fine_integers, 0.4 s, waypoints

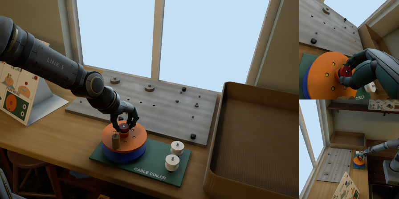R 470 -62 103, 0 1 -100, 81 -58 -1, 22, tips 13 22 104, 20 56 105, 5 57 105. Base. Camera -70 -318 613, 78 26 -56, 34 -94 4
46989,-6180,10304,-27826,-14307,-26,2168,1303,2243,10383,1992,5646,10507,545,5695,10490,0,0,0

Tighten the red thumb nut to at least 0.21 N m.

46940,-6238,10288,-31363,-1459,-26,714,1416,3766,9917,1904,4848,10354,516,4945,10246,6,0,0
